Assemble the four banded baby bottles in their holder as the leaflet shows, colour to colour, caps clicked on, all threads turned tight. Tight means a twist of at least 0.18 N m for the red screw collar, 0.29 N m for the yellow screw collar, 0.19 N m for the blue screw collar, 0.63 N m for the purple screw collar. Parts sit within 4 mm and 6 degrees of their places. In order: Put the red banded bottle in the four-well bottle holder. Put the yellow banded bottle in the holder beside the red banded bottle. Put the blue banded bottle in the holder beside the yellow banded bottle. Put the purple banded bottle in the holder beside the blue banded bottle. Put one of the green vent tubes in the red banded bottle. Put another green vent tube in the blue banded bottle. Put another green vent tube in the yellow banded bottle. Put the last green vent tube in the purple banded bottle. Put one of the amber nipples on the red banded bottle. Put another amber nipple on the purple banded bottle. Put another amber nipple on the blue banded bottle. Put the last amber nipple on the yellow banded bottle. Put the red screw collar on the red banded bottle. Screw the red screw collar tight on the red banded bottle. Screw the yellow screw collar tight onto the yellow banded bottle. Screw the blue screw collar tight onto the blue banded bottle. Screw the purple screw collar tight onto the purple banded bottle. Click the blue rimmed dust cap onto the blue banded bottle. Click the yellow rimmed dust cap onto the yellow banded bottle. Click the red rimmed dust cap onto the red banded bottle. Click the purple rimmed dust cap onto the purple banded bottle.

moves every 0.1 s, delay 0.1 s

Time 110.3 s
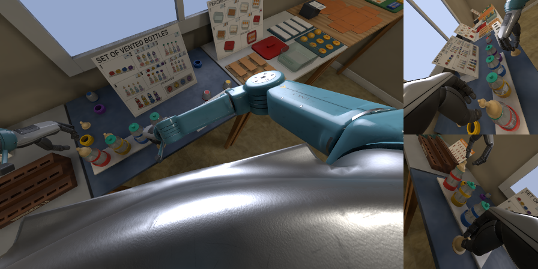C565 R453636303500600500413500550004t516536624i521554626m504555626e542571313 L380616296500600500465500406024t515473624i522434626m504434625e367538209

R495455524500508499500t500508498e497476511 L464523545500478501500
R494466535500508499500t500507498e496478508 L464525544500478501500
R492478541500507500500t500506498i500497498e496483506 L463525544501478501500
R491489541500506500500i500497499e496489503 L464526543501478501500
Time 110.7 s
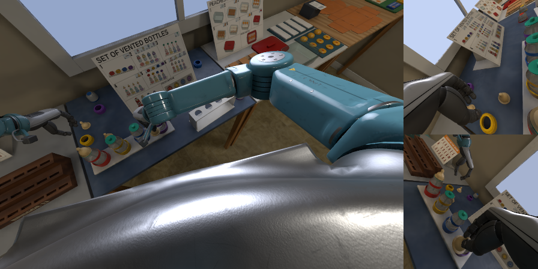C565 R451617312500600500420500560004t515536624i521554625m504555626e541561317 L365626314501600499495499400024t515473624i522434626m504434625e368548226

R492496537500505500500e495494501 L467527540501480501500
R494499529500504500500e495496500 L472527534500483502500
R497500519 L479526524500487502500
L487524514501491501500
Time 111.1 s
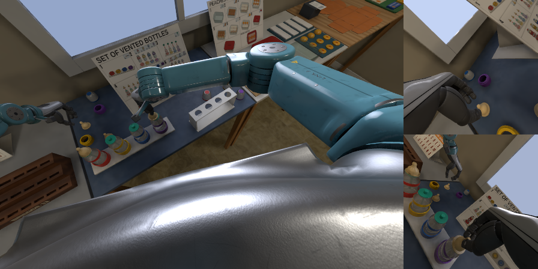C565 R448614328501600500425501566004t515536624i521554626m504555626e539558318 L351636330501600499524499403024t515473624i522434626m504434625e375558245

R500500502 L494519506501495501500
L498510502
hold
hold
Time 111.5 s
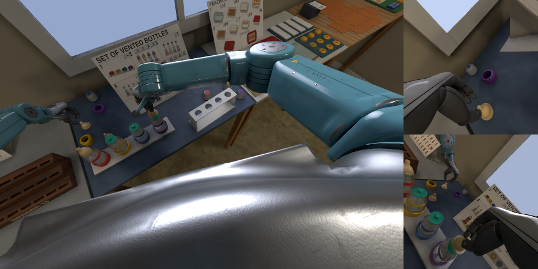C565 R447614330500600500425500566004t515536624i521554626m504555626e539557318 L348644334500600500532500405024t515473624i522434626m504434625e381563253

hold
R499507500 L500508500
R498514501 L500515500
R499515501 L500517500
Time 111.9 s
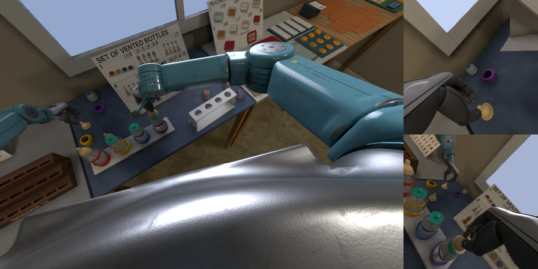C565 R447615330500600500425500566004t515536624i521554626m504555626e539558318 L348645335500600500532500405024t515473624i522434626m504434625e382564253

R500511500 L499512501
R500506500 L500507500
hold
hold
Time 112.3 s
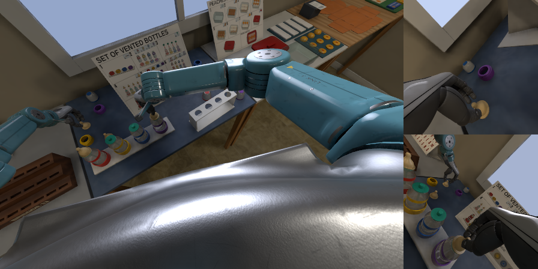C565 R447620330500600500425500566004t515536624i521554626m504555626e538561317 L348650334500600500532500405024t515473624i522434626m504434625e386568257

hold
Rt500503499i500498499m500498499 Lt500496501i499507500m500505500
Rt500501500i500500501m500499500 L500500500
Rt500499500i500501500m500501500 Lt500496500i500507499m500505500
Rt500499500i500502500m500502500 Lt500494500i500507500m500505500
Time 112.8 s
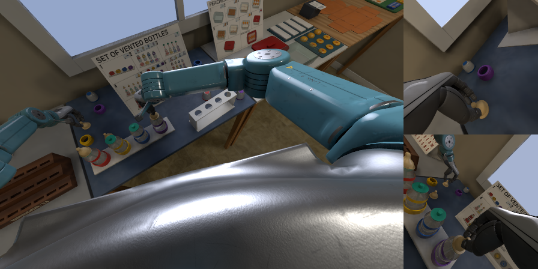C565 R447620330500600500425500566005t515535624i522555626m504555626e538561317 L348650335500600500532500405017t515470625i521439626m504437625e386568257

Rt500498500i500503500m500503500 Lt500494500i500506500m500505500
Rt500497500i500504500m500503500 Lt500495500i500506500m500505500
Rt500492500i500510500m500510500 Lt500496500m500506500
Rt500494500 Lt500497499i500503499m500501499
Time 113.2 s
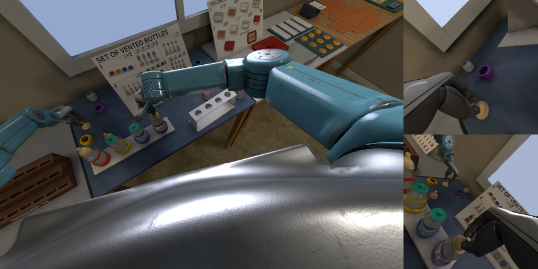C565 R447620330500600500425500566010t515532624i522557626m504558626e538561317 L348650334500600500532500405006t515465625i521445626m504443626e386568257

Rt500497500 Lt500493498i500505498m500501499
Rm500502499 Lt501490497i499506498
Lt501491497i499505498m500502499
Li499505498m501504498
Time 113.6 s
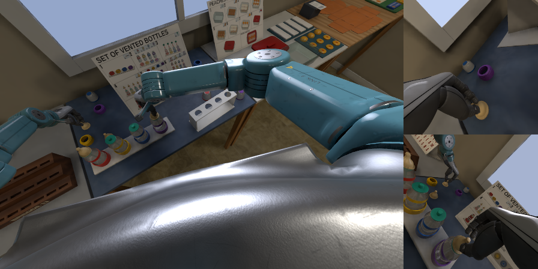C565 R447620330500600500425500566024t515527624i522566626m504566626e538561317 L348650334500600500532500405004t515464625i521447626m504443626e386568257

R502493500500501500500 L502492500500501500500i500506498
R506480501 L508479498500502500500
R519473504500502500500 L517471493500504500500t501491497e470470472
R539477508500503500500e538485512 L529471487500506500500
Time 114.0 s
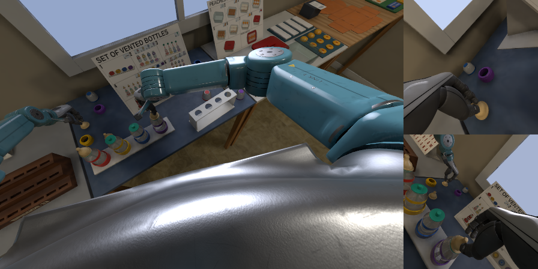C565 R448616330500600500425500567024t515527624i522566626m504566625e539559317 L349646334500600500530500405003t515464624i522448626m504444625e382565253

R553485511500503500500e551488511 L539472483500508499500
R558491512500503500500e556492506 L546471482500509499500
R559495512499504500500e557496500 L549472481499510499500
R559496513499505500500e556494496 L550472482499510499500
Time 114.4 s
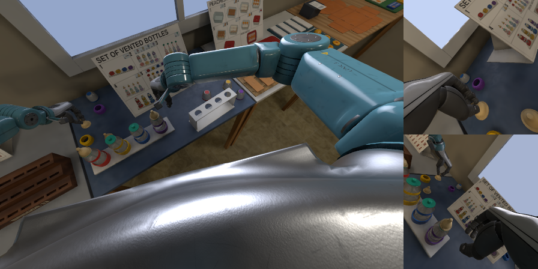C565 R467609334500600501428499570024t515527624i522566626m504566625e558554322 L364634328499600500520501402003t515463624i522448626m504443625e372554239

R559497513500504499500e555492492 L551473482500510499500
R559497513500504499500e554490488 L552473482500511499500
R559496512500504500500e553490483 L553475483500511499500
R559497512499505500500e551489479 L554478486499511499500
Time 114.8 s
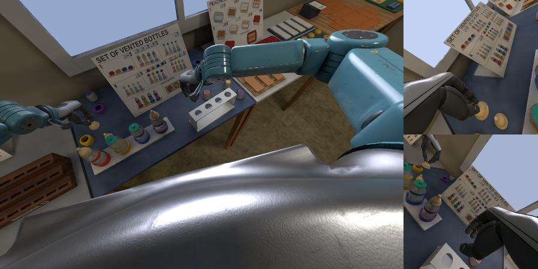C565 R493607340500600501433499574024t515527624i522566626m504566625e582551318 L385623320499600501505501400003t515463624i522448626m504443625e368548230

R559497512499505499500 L556482490499511500500
R559497513500504499500 L557487494500510500500
R559497512500504500500 L554492497500509499500
R558497512500504500500 L548496500499507499500
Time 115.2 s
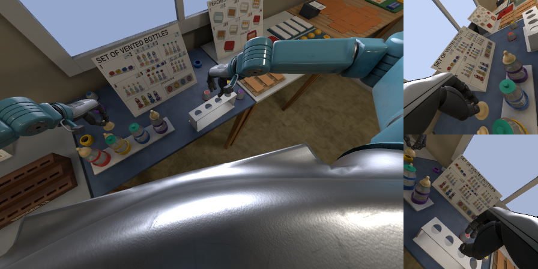C565 R518606345500600500438500578024t515527624i522566626m504566625e603547308 L408615316499600501490501401003t515463624i522448626m504443625e368548231

R554500512500503500500 L539498502499506500500
R547504511500503500500 L530499502500505500500t502491498
R536509508 L520500501
R524513505500502499500
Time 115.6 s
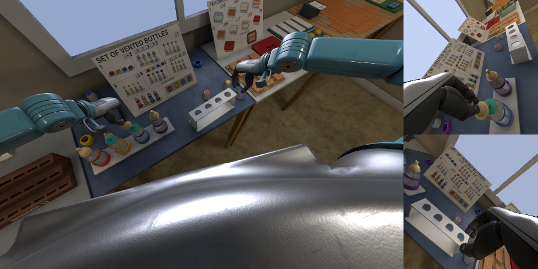C565 R540606350499600500442499581024t515527624i522566626m504566625e617543295 L425614316500600500481500402003t515463624i522448626m504443625e371552240

R513513503 L502500501
R505507501
hold
hold
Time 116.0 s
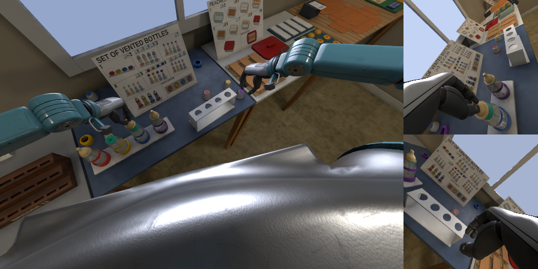C565 R548610351500600500443500582024t515527624i522566626m504566625e620543292 L428614316500600500480500402003t516463625i522448626m504444625e372553241

hold
L500508501
L501514501
L501515501
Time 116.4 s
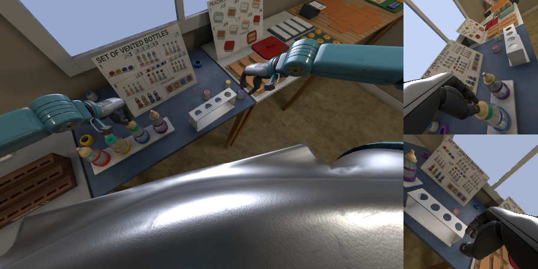C565 R547610351500600500443500582024t515527624i522566626m504566625e620543292 L428616316500600500480500402003t516463625i522448626m504444625e372553241

L500511500e501502502
L500506500
hold
hold
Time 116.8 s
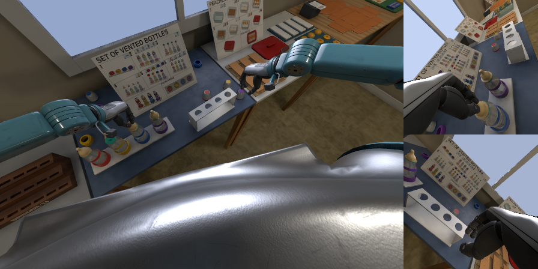C565 R547610351500600500443500582024t515527624i522566626m504566625e620543292 L428619317500600500480500402003t516463625i522448626m504444625e373554242

hold
R484504501e491502512 Lt501496499i499503499m500502499
R466509501e480507524 L500499500t500499500i500501500m500501500
R451513502 Lt500501500i500499500m500499500
R443515501 L499499500t500501500i500498500m500498500
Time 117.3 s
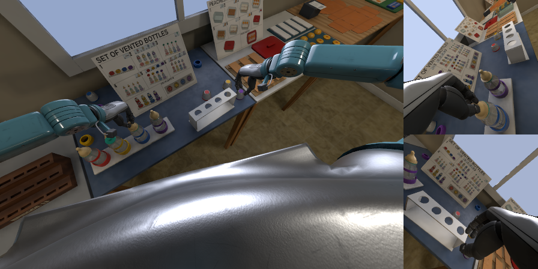C565 R541612351500600500443500582024t515527624i522566626m504566625e616544297 L428619317500600500480500402004t516464625i522447626m504443626e372554242

R440515501 L499499500t500502500i500498500m500497500
R439515501 L499498500t500503500i500497500m500497500
R439515501e449518526 L499496500t500507499i500489499m500492499
R439516501 L498492500t500512500i500484500m500488500
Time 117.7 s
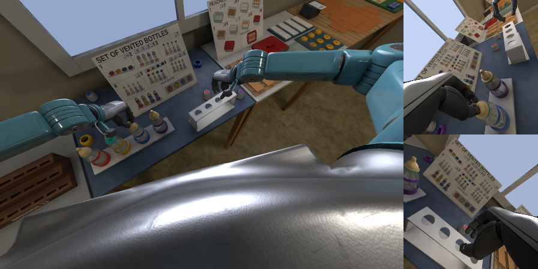C565 R516618352500600500443500582024t515527624i522566626m504566625e598553310 L428619317500600500480500402009t515467625i522445626m504440626e372554242

R440515501 L495485500t500515500i500482500m500484500
R440516500 L490478500500499500500t500517500i499482500m500483500
R440515501 L475471500500496500500t500518500i499483500m500482500
R442515501e442511503 L460468500500495500500i500487500m500488500
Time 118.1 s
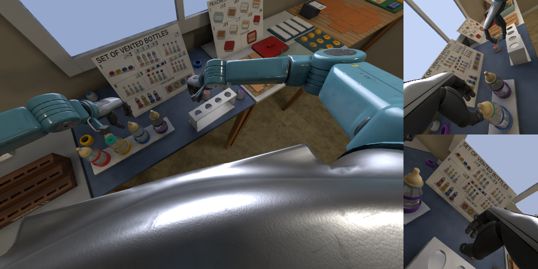C565 R490625352500600500443500582024t515527624i522566626m504566625e574561317 L425613317500600500481500402043t515482625i522425626m504423625e371551240

R447513501e446507499 L454471499500495500500m500494500
R454511501e453507496 L458476499500496500500
R465510500e462506494 L467482500500497500500
R474508500 L476487500499497500500
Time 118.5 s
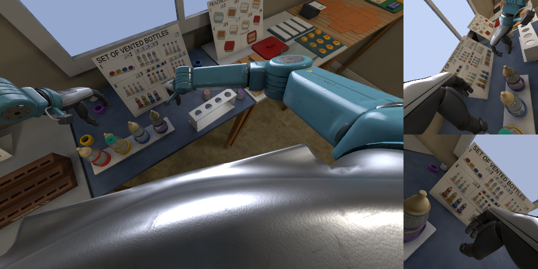C565 R468631353501600500443500582024t515527624i522566626m504566625e551565318 L408601316500600500488500401068t515495625i522412626m504412625e368543230

R486504501 L487493500
L495498500
hold
hold
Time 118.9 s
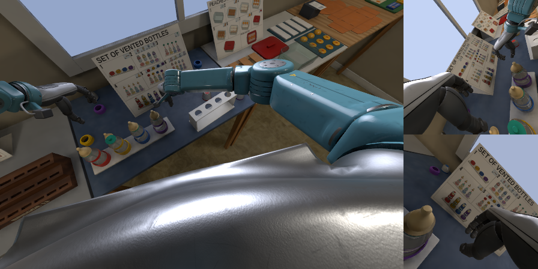C565 R461633353500600500443500582024t515527624i522566626m504566625e543566316 L402598316500600500490500400068t515495625i522412626m504412625e367541227

hold
B501498505
B504495513
R500500500 B507492523
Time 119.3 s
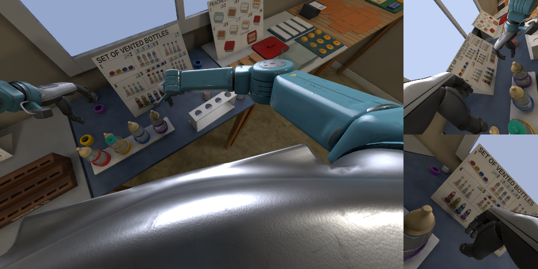C565 R461633353500600500443500582024t515527624i522566626m504566625e544566316 L402598316500600500490500400068t515495625i522412626m504412625e367541228

B509488532
B511485541
B514482549
B516480556
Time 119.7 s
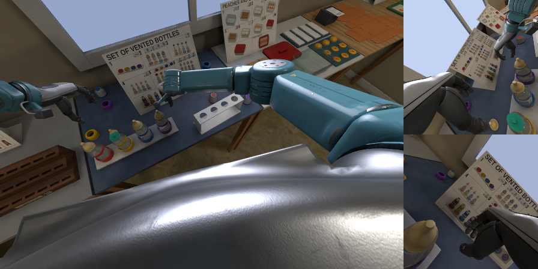C565 R461633353500600500443500582024t515527624i522566626m504566625e544566316 L402598316500600500490500400068t515495625i522412626m504412625e367541227

B518478562
B520476568
B521475573
B522473577
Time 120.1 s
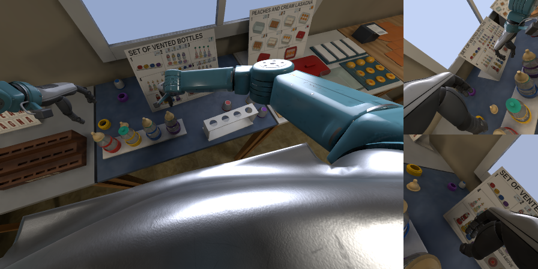C565 R461633353500600500443500582024t515527624i522566626m504566625e544566316 L402598316500600500490500400068t515495625i522412626m504412625e367541227

B523472579
B524472580
B524472580
B523473579
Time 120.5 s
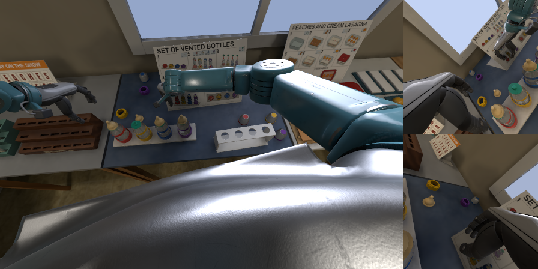C565 R460633353500600500443500582024t515527624i522566626m504566625e543566316 L401597316500600500490500400068t515495625i522412626m504412625e367541227

B523473577
B522474574
B520476570
B518478565
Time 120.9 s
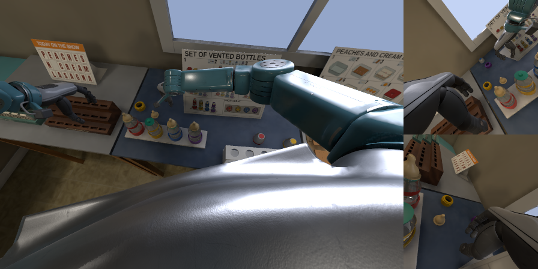C565 R460633353500600500443500582024t515527624i522566626m504566625e543566316 L401598316500600500490500400068t515495625i522412626m504412625e367541227

B517479559
B515481551
B512484543
B510488535
